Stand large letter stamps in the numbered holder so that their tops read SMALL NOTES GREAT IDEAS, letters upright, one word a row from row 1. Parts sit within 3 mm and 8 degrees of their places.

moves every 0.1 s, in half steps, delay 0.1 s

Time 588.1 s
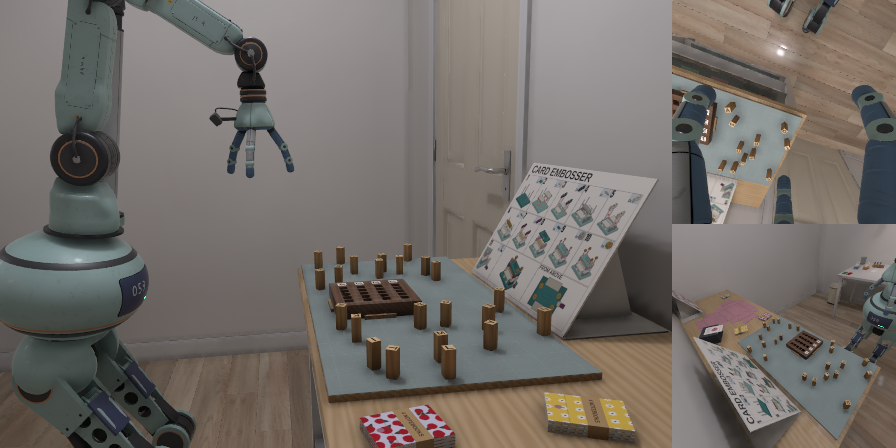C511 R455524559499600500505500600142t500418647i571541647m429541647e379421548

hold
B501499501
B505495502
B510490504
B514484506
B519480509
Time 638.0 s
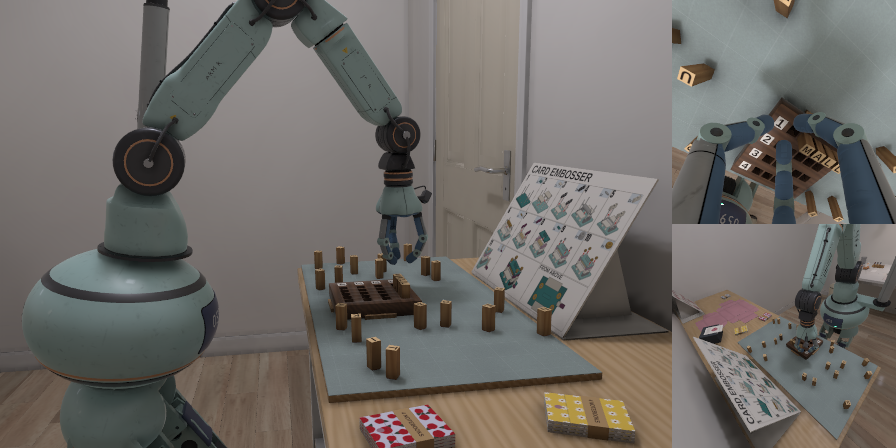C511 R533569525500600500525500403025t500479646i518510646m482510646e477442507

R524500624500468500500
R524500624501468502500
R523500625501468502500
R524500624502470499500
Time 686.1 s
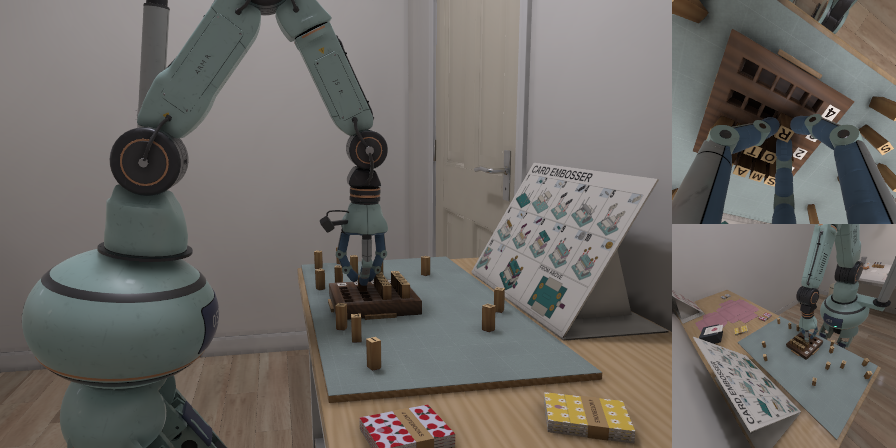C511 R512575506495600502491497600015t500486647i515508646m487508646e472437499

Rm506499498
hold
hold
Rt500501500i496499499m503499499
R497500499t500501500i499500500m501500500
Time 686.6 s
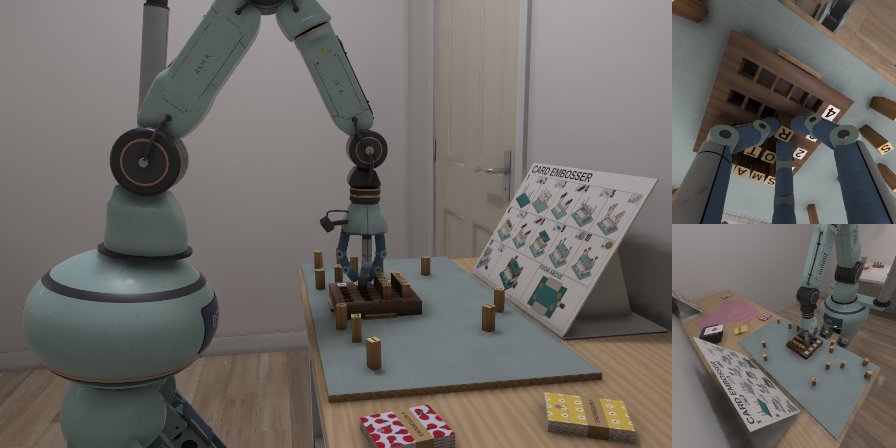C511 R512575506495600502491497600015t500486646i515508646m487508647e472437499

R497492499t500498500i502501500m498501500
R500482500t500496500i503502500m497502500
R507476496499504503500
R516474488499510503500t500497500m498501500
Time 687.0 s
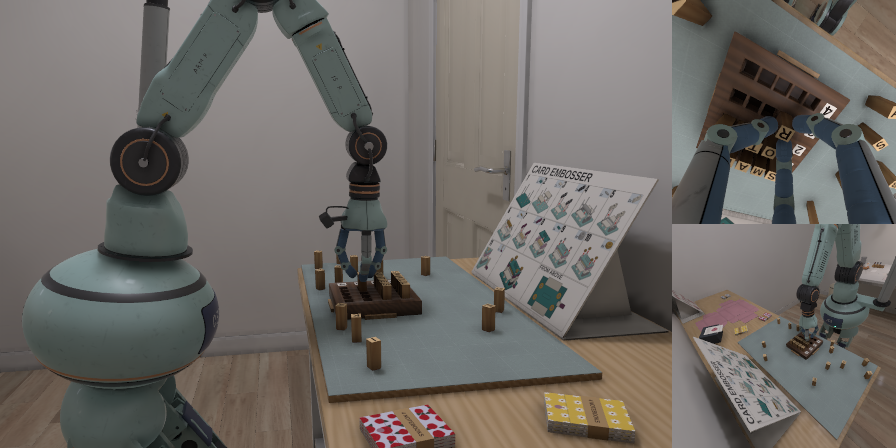C511 R512572506494600502491497600021t500483647i517510647m484509647e470436499

R540482470500522500500t500498500i500500499
R564490452499536498500t500498500i500499500
R585496436497548499500i500499500m499500500
R596500427496554500500i500500501
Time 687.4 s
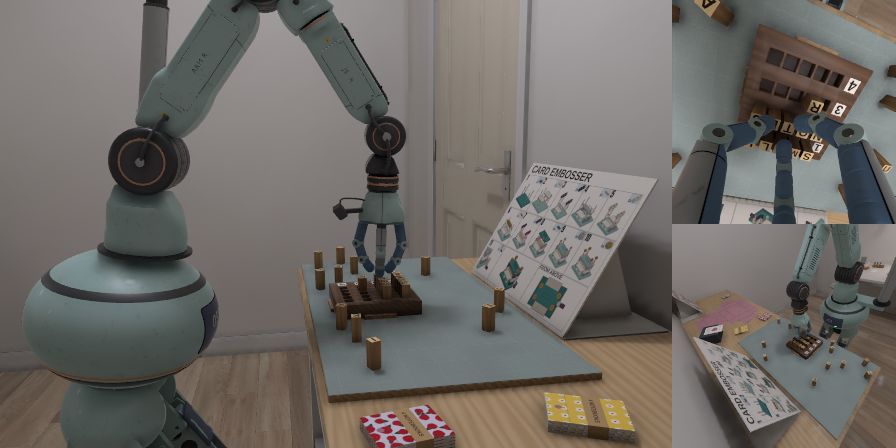C511 R523569498495600503512498599024t500480647i518510646m483510647e472437496

R600502422496556498500
R598502423496556498500
R599502425496558498500
R598502426495556496500
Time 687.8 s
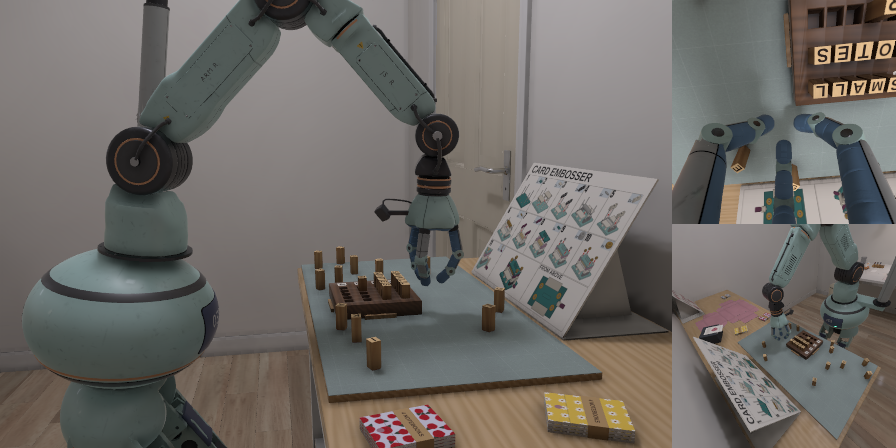C511 R544569481495600503552500585025t500480647i518510647m482510647e482446489

R589506432497550495500
R573510444497542495500
R550510463498528497500
R525510484499514498500
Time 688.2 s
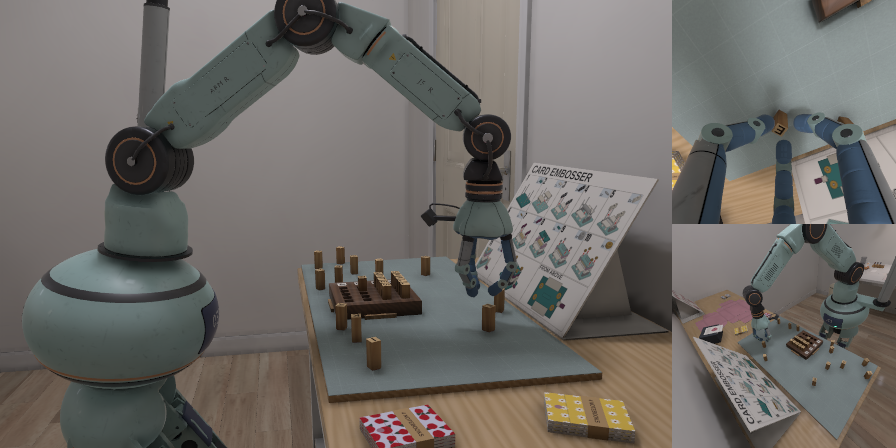C511 R562571467498600501579501562025t500480647i518510647m482510647e492457482

R508506495
hold
R500500500499500498500
hold
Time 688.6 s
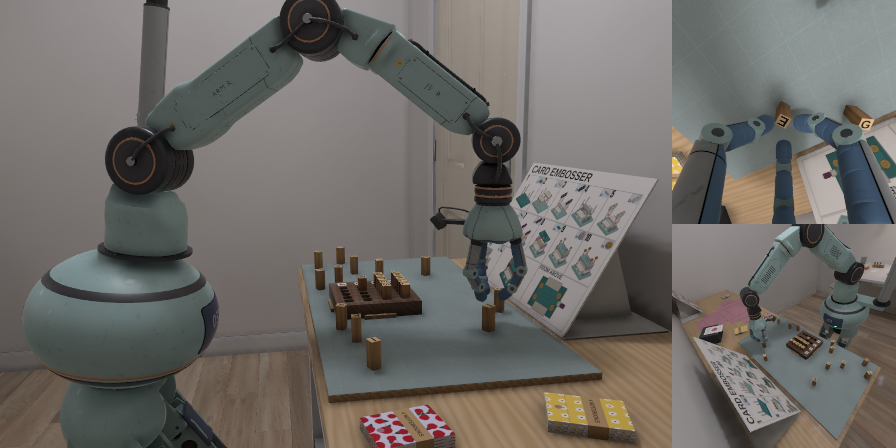C511 R564572466499600501581501559025t500480647i518510647m482510647e494460481

hold
R500512500
R500524500500498500500
R500528500
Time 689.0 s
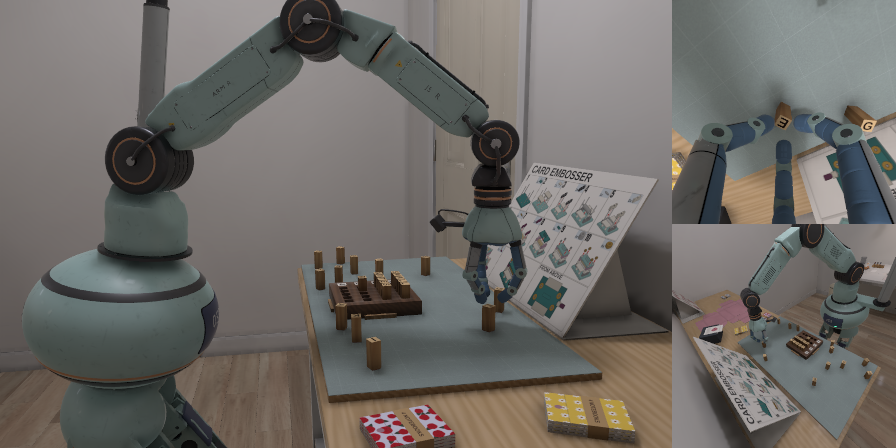C511 R564573466499600501581500559025t500480647i518510647m482510647e495461481

R500524500t500505500i495497500m505497500
R500516500
R501508502t500505500i494497500m505497500
Rt500503500i498499499m501500499
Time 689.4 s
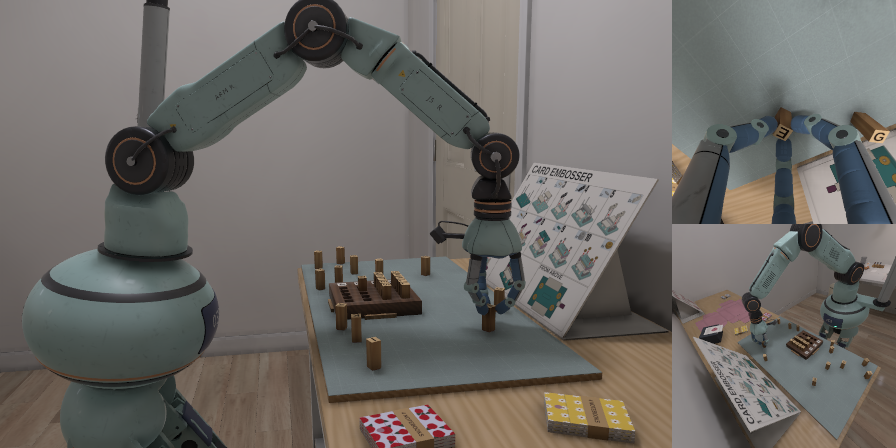C511 R564578466499600501580500559017t500483647i515508648m485508647e496463480

Rt500503498i494497497m505498497
Rt500504497i493496495m507496496
R500498500t500504498i493496496
R500484500m507497497
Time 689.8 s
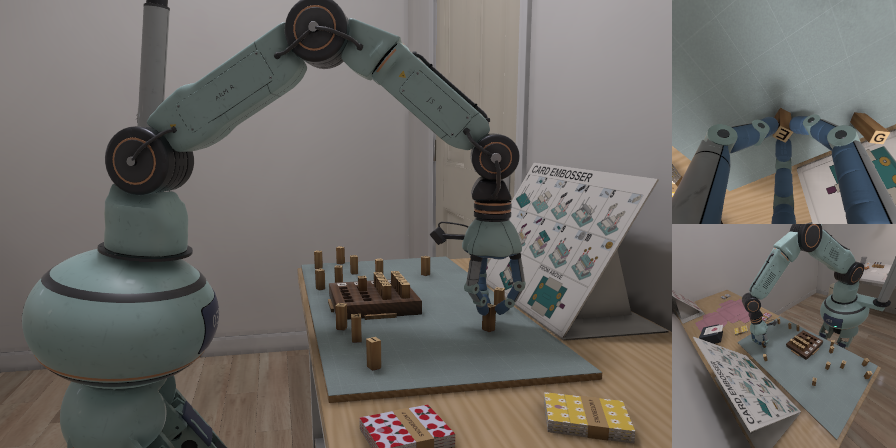C511 R564578466499600501580500559015t500484646i514508647m486507646e496464481

R497468502500498500500
R486450509500492500500
R471438518500484500500
R444444538500468500500
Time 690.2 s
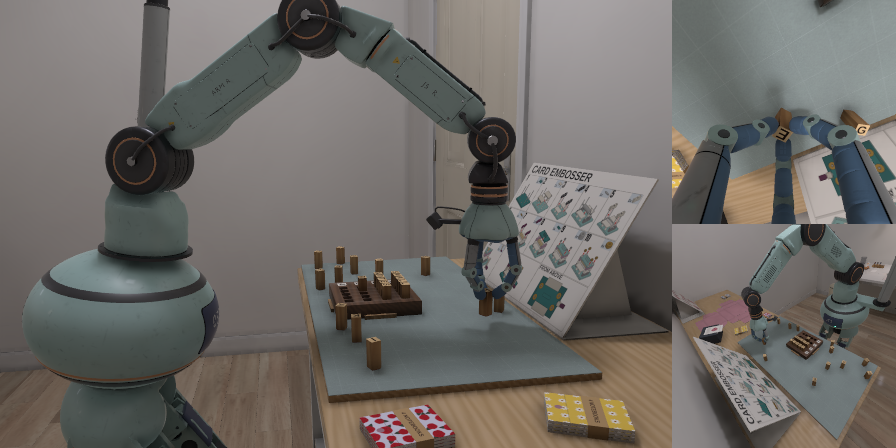C511 R562570467499600501578500563015t500485646i514507646m486507646e493459481

R418458554498452501500
R400472566498442501500
R394488572501440502500
R392496573501438502500
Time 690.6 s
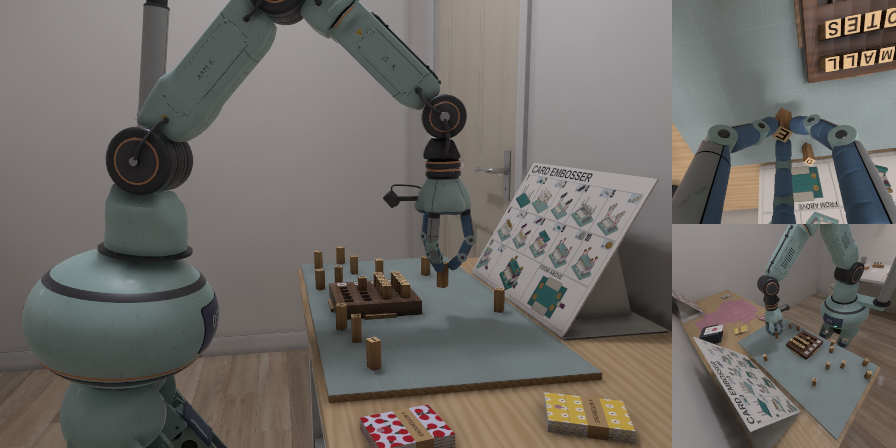C511 R544561480500600500550500587015t500485646i514507646m486507646e480444488

R392498573501436502500
R397500570501440502500i494498497
R405502563499446503500
R428508548499460503500
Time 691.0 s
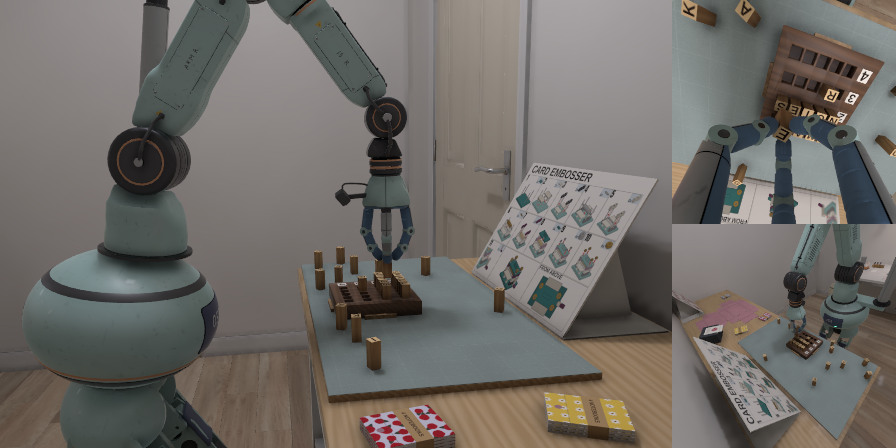C511 R521561496500600500506500600015t500485646i514508646m486508646e466433494

R459516528501476502500
R484528512501488502500
R495538503
R500534500501500502500
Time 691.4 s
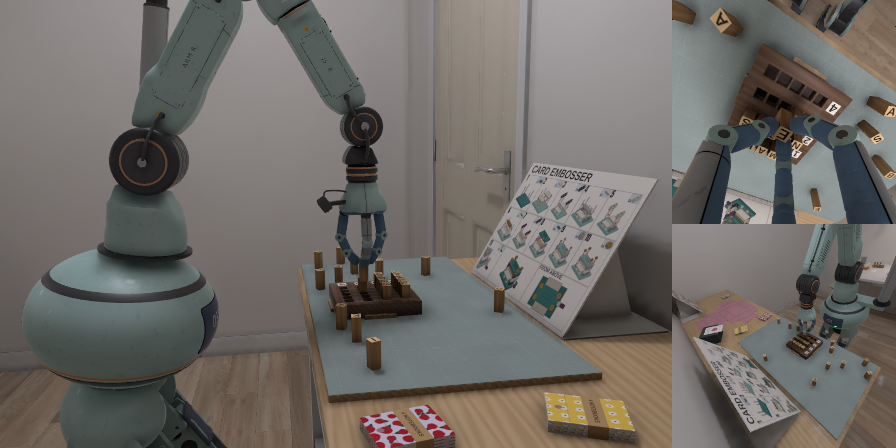C511 R512566501499600499489501599015t500485646i514508646m486508646e463431497

R500522500
hold
R500502500
hold
